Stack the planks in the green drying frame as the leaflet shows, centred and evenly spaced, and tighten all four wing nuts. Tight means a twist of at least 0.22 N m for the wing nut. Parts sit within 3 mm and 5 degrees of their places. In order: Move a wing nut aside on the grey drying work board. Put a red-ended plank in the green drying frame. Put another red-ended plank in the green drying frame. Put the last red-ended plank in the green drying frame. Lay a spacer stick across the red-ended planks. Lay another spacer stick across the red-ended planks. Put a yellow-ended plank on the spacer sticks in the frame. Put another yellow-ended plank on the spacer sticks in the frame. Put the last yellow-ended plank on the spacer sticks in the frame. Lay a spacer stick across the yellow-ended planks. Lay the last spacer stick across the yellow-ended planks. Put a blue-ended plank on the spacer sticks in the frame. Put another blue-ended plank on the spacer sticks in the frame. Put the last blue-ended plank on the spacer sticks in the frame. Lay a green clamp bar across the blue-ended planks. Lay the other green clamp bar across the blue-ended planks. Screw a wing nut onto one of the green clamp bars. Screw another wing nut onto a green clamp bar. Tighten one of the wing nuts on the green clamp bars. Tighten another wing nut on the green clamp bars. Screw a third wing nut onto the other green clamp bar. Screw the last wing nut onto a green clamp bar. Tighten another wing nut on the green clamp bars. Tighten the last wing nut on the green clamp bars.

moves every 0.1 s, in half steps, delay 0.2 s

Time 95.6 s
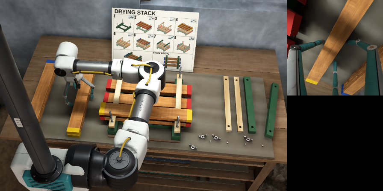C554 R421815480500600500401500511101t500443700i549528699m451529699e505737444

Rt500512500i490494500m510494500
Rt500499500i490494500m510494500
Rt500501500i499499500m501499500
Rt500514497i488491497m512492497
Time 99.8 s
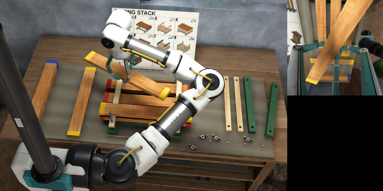C554 R480767468499600500448500415046t500454699i515515696m486515696e551717414

R569588483500456498500
R548592486500458498500
R527586492500468498500e523538467
R513572496500478498500e515528478
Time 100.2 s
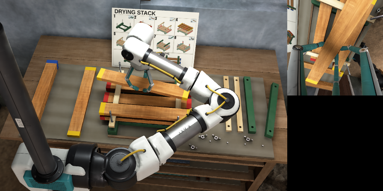C554 R497780464499600500473500404046t500454699i515515696m486515696e561726401

R503554496e510520485
R498536498
R496518497502498500500
hold
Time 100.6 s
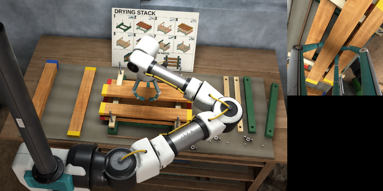C554 R501794463500600500489500401046t500454699i515515696m486515696e564732397

hold
Ri479482490m520482490
hold
R498496498
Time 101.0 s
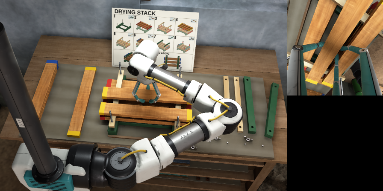C554 R501797463500600500490500400046t500454699i515515696m486515696e564733397

Rt500537492i485479492m516478491
Rt500535492i490478493m510478493
Rt500533493i491482494m509482494
Rt500532494i492483495m508483495
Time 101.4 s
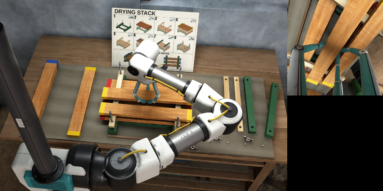C554 R501797463500600500490500401043t500457699i509518695m492518695e564733397

Rt500531494i493483496m507483496
Rt500530494i494483496m506483496
R498502500502502500500i494484496m506484496
R498510502504502501500m505484496
R500518502
R500518502504500501500t500529495i495484497
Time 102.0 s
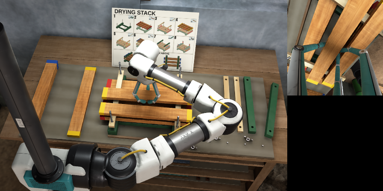C554 R501798463500600501489501401043t500457699i509518695m491518695e564733397

R500514500
R498508500
Rt500528495
Ri496484497m504484497
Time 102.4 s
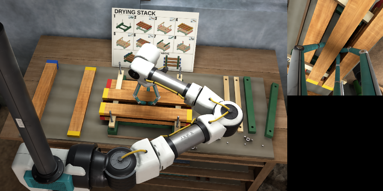C554 R501801464499600503489503401043t500457699i509519695m491519695e565735396

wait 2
R498502500t500514499i497493499m502493499
R498498498t500499500i500500501m501500500
R498496498i501500500m499500500
R498494498t500498500i502500500m498500500
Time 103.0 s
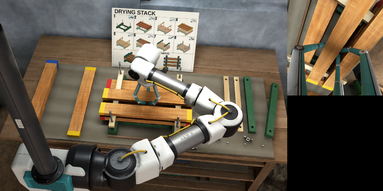C554 R501801464499600503489503401044t500457699i509519695m491519695e565735396

R496486497t500499500i503500500m497500500
R494474499500504500500t500498500i503501500m497500500
R480454501500516500500t500492500i517504502m483504502
R459440507500530500500t500487500i529507503m472507503
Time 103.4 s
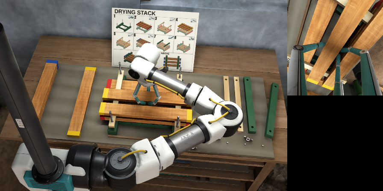C554 R501800463499600503489503401049t500454699i512521696m488521695e565735395

R426442512498546500500t500484500i531507503m467508503
R395454518498556500500t500488500i522505502m478506502e449474578
R376470522498560500500t500495500m489502501e435478590
R370480521500562500500t500501500e428480589
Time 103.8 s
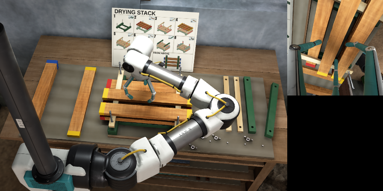C554 R493791465500600502469502405096t500438699i542527699m457528699e562731401

R368488521500562500500t500504500i502500500e422486586
R370492521500562500500t500504500e416486582
R368496523500562502500t500504500
R370502523500562502500t500504500
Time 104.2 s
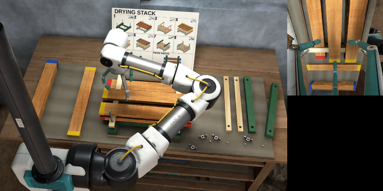C554 R471787469501600502436502423104t500438699i549529700m451529700e548727418

R370508521500562502500m499500500
R372514521500562502500
R374526520500562502500e398506555
R380540520500562502500e401512547
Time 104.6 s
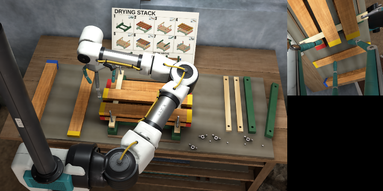C554 R448788474501600501412501452102t500442699i549528700m451528700e531726432

R393560516502562502500
R411576514502558502500
R440582508502550502500
R465576505502538502500
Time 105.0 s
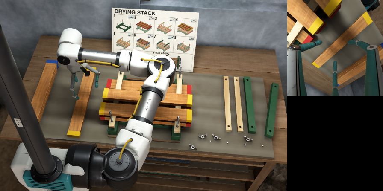C554 R427797477501600500401501488102t500442699i549528700m450528700e513728441

R484560500502522500500
R494542499502510500500
R496524497
hold
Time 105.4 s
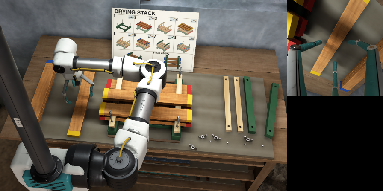C554 R421810479500600500400500510102t500442699i549528700m450528700e506735443

hold
hold
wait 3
R498508500
R498520500
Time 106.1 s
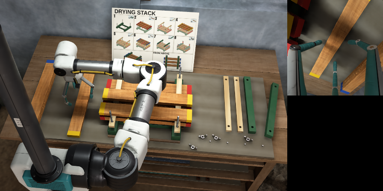C554 R421812479500600501401500511102t500442699i549528700m450528700e506737443

R496532499
R496534499
R496528499
R498520500
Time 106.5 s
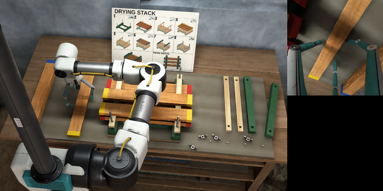C554 R421816479500600500401500510102t500442699i549528700m450528700e506739443

R498510498
Re500498500
hold
hold
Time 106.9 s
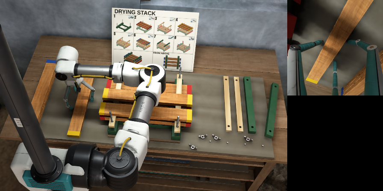C554 R421820479500600500401500510102t500442699i549528700m450528700e505742443

hold
Rt500503500i498499500m503499500
Rt500509500i493496500m507496500
Rt500513500i490494500m510494500
Rt500512500i490494500m510494500
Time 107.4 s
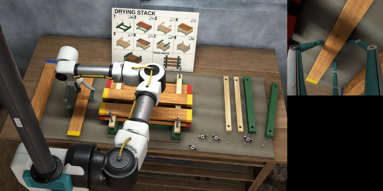C554 R421820479500600500401500510099t500444699i549528700m452528699e505741443

Rt500512500i490494500m510494500
Rt500498500i489494500m510494500
Ri490494500m504497500
Rt500513498i490492498m511493498
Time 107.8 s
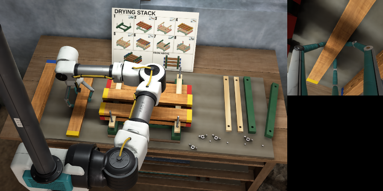C554 R421820479500600500401500511072t500457700i537522700m464521700e505741443

Rt500527496i477486493m524486493
Rt500537492i466479487m536479487
Ri470477488m528478489
Rt500540490i481475491m518475492
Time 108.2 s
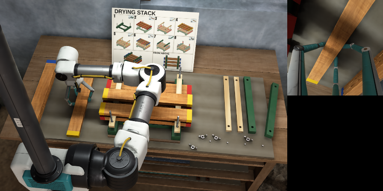C554 R421820479500600500401500511055t500457699i522519698m478519698e505741443

Rt500538491i492474494m508474495
Ri494474495m506474495
Rt500537491i496474495m505474495
Rt500536492i497474495m503474495
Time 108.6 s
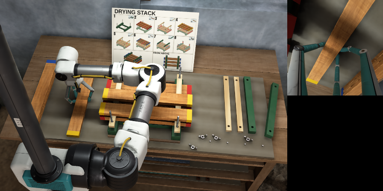C554 R421820479500600500401500510045t500457699i512518696m488518696e505741443

R498496498t500535492i499474496m501475496
R498484498i501474496m499474496
R498466498500498500500i501474496m498474496
R500438500500490500500t500537492i501474496m498474496
R502416498500482500500t500539491i501473495m499473495
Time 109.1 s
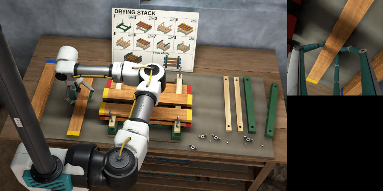C554 R421819479500600500401500510045t500455699i513516696m487516696e505741443

R504396499500470500500
R508384497500462500500t500541490i501472495m499472495
R514378498500456500500e511434495
R522378499500454498500e515436492
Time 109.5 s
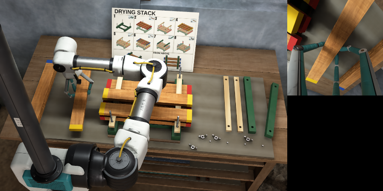C554 R422804479500600500400500498045t500454699i513516696m486515696e507734443

R532380500500454498500e520438489
R540384501500456498500e524446485
R552390501500456500500e535452480
R563398500500454500500e542442473
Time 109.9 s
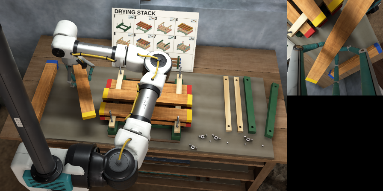C554 R426783479500600501405500470045t500454699i513515696m486515696e509723442

R577410500500454498500e551440466
R589420502500454498500e558446461
R601436501500456498500
R606452504500456500500
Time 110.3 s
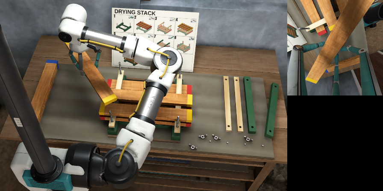C554 R438766480499600501416500445045t500454699i513515696m486515696e517713437

R613470503500456500500e573482451
R615482503500454498500e573490449
R617492503500454498500e571500449
R617504503500454498500e570502445
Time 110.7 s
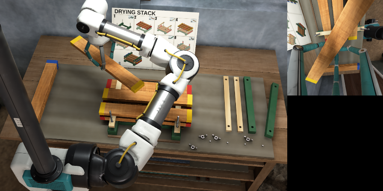C554 R458759481499600501435500424045t500454699i513515696m486515696e529709430

R615518503500456498500e568510445
R613526503500454498500e564520446
R605542502500454498500e561542454
R598558505500456498500e554546457
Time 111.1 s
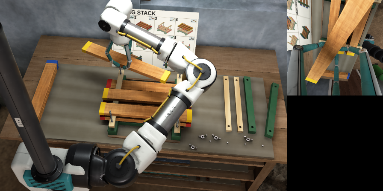C554 R479761482499600500458500409045t500454699i513515696m486515696e542708420

R585576501500460498500e550552458
R570588501502468498500e541554465
R550596501502480498500e532552472
R533598498t500542489m498473496e525548477
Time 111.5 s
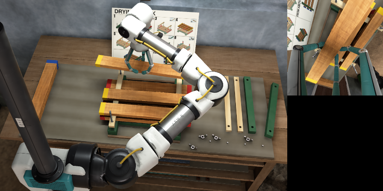C554 R496773482499600500483500401045t500454699i513515696m486515696e552716412

R518586498e516540486
R508572497500500500500e512534489
R502550498
R498534498
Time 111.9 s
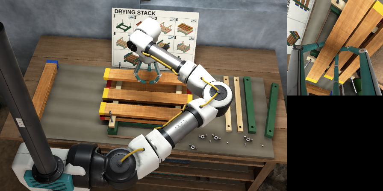C554 R503790483499600500489500401045t500454699i512515696m486515697e556724408

R496516497
hold
hold
hold
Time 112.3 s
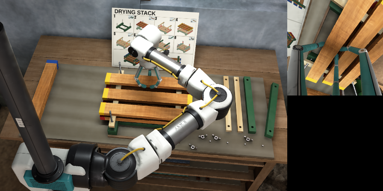C554 R503796483499600500489500401045t500454699i512515696m486515697e557728408

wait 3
R500502498502498502500t500543489i502473496
R500510498501496504500
R502516498
R500514498502498502500
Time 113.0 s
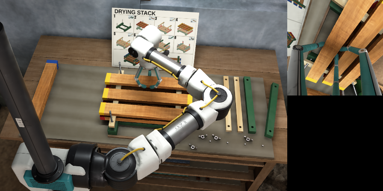C554 R503797483499600500490500401045t500454699i512515696m485515697e557728407

R500510498
R498506498
hold
hold
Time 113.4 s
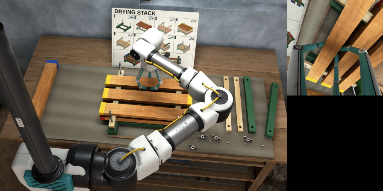C554 R504800483497600501491501400045t500454699i512515696m485515697e558730406

R498500498t500532493i499485497m502485497
R498498498t500511499i500494500m500494500
R498496498t500499500i501500500m499500500
R498494498t500499500i502500500m498500500
R498486498t500499500i503500500m497500500
R498474498t500499500i503500500m497500500
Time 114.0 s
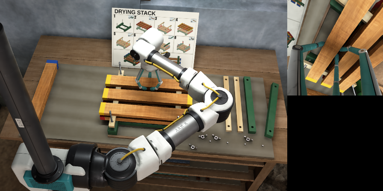C554 R504800483497600501491501400047t500451699i512516696m485516697e558730406

R498458498t500495500i509502501m492502501
R498452498t500489500i524507502m478508502
R496464497t500489500i528510502m475510502
R496480499t500495500i520507501m482507501
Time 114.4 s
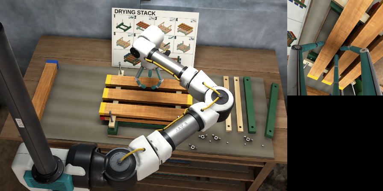C554 R504795483497600501491501400057t500448699i519518697m479517697e558729406

Rt500501501i508503501
Rt500504501i502500501
Rt500505500m499500500
Rt500504500
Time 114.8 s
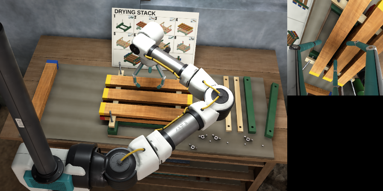C554 R504792483497600501491501400093t500441700i543526699m457526699e558727406

Rt500504500
R500494498i498498500m502498500
R511482495500502500500t500507500i493495500m507495501
R527468494500506500500t500512500i490494500m510494501
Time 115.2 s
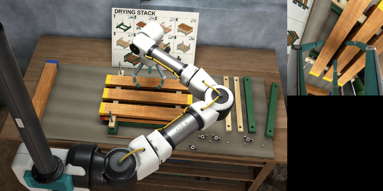C554 R504792483497600501491501400090t500446700i544526700m457526699e558727407

R558462492500520500500t500512500i490494500m510494500e520488468
R588466488500538498500t500512500i490494500m510494500e528486453
R613472485500552498500t500511500i495497500m505497500
R623478484500558500500t500505500i496498500m504498500
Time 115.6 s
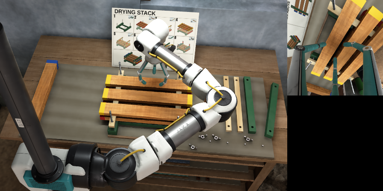C554 R510787482497600501484501401065t500459700i533519700m467519700e559726404

R629486485498560500500i498499499m502499499
R631490485498560498500t500505498i491495498m509495498
R631494483498560498500t500502500i499499500m501500500
R631496483498560498500t500504499i496498499m504498499e517502460
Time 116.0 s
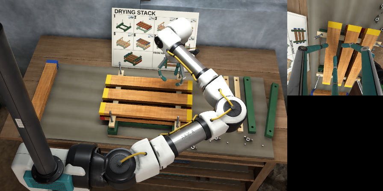C554 R533784480498600502451500413052t500466700i528516699m473516699e565725394

R631500483498562498500t500499501i504502501m496502501e515502464
R629506483498562498500e512502469
R629514483500560498500
R627522485500560498500
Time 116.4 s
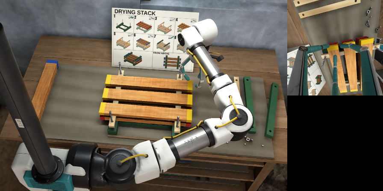C554 R557784477499600501422500437046t500470699i525515699m475514699e569725386

R623538484500560498500
R615554485498560498500
R599574487498560498500
R578588488498558498500e499522510
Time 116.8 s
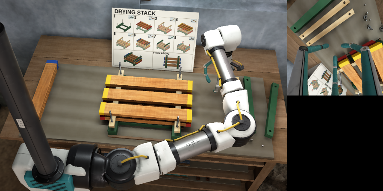C554 R579790474499600501405499470049t500469700i527515699m473515699e570727382

R551592493500550498500e497522506
R529582496500538498500
R511564495500522498500
R501546496
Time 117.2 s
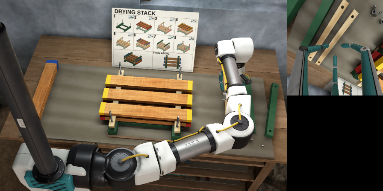C554 R593805473499600500400499503049t500469700i527515699m473515699e570731383

R498524498
hold
hold
hold
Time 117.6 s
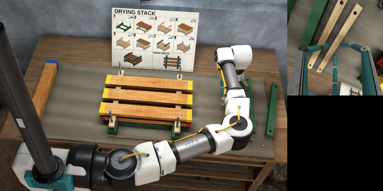C554 R594813473500600500401500510049t500469700i527515699m473515699e570734383

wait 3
R496506497
R496516499
R496524499
R496526499
R496520499
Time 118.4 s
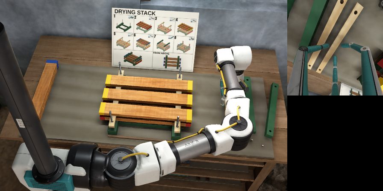C554 R594815473500600500400500510049t500469700i527515699m473515699e570734383

R496514499
hold
R496500497
hold
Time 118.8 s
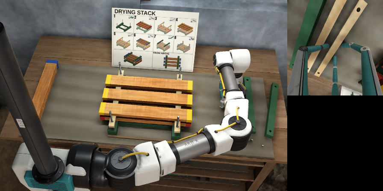C554 R594819473500600500400500510049t500469700i527515699m473515699e570736384

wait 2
Rt500503500i498499500m502499500
Rt500509500i493496500m507496500
Rt500512500i490494500m510494500
Rt500512500i490494500m510494500
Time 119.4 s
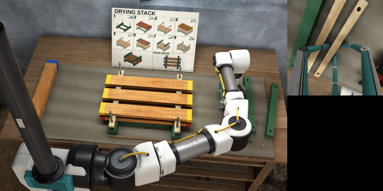C554 R594820473500600500400500510048t500469700i527515699m473515699e570736383

Rt500503499i497498499m503498499
Rt500507497i494495497m506496497
Rt500511495i490492495m510492495
hold
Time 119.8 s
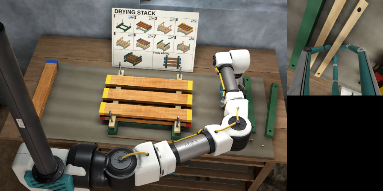C554 R594820473500600500400500510030t500478700i518512700m482511700e570736383

Rt500513496i492491497m508490497
Rt500512497i495491498m504491498
Ri497491498m504490498
Rm503490498
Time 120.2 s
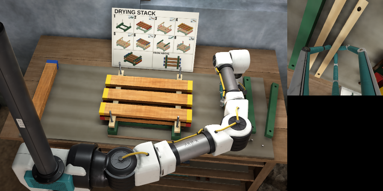C554 R594820473500600500400500510024t500479699i513511697m487511697e570736383

hold
Ri498491498
R498494498
R496482497i498490499m502490499
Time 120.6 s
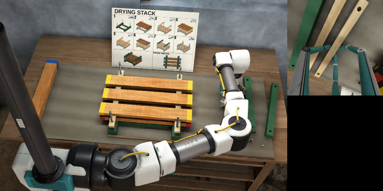C554 R594820473500600500400500510024t500478699i514510698m487510698e570736383

R496464497i492494497m508493497
R492438497
R488416496
R476394497i496492498m505492497e500470498
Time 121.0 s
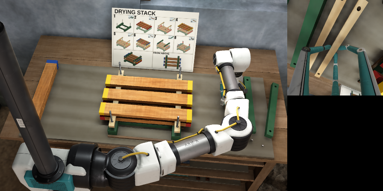C554 R594816473500600500400500510023t500478699i513510698m487510698e570735383

R464382497e500466502
R444382497i499492499m502491498e500466502
R426388498i496493498m504493498
R409404498
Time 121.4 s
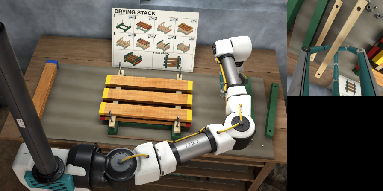C554 R589798473500600500400500510020t500478699i510510697m491510697e571731382

R396416496
R386434495
R377446496
R371460497e492482517
